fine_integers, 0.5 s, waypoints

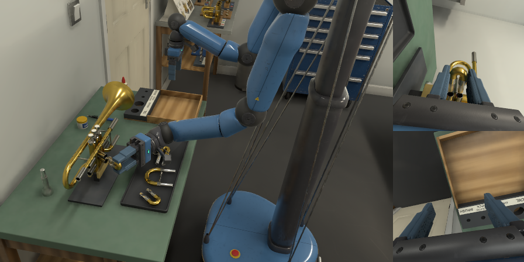R 486 -227 141, 0 0 -100, 0 100 0, 94. L 505 391 109, 42 91 0, 0 0 100, 33. Base. Camera 155 1152 826, 12 -81 -57, -98 -20 7
48632,-22658,14147,-2,-31408,0,9400,50491,39085,10855,4290,19869,19803,3316,0,0,0

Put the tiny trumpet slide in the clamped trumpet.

48606,-22650,14171,-1,-31414,1,9400,51128,38948,10962,4212,19922,19848,0,11,-8,-1
